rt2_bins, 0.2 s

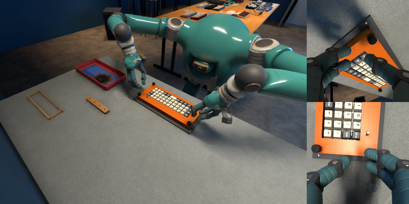R 482 -156 73, -1 37 -93, 99 12 3, 21, tips 0 -20 146, 12 18 147, -12 18 146. L 481 151 72, -2 -40 -92, 74 -62 25, 20, tips 0 19 145, 12 -18 147, -12 -18 147. Base. Camera 889 248 501, -56 -45 -69, -63 77 1

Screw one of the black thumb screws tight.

0 131 130 127 116 102 204 212 128 128 128 128 128 128 128 128 128 131 127 127 140 142 169 214 128 128 128 128 128 128 128 128 128 128 128 128
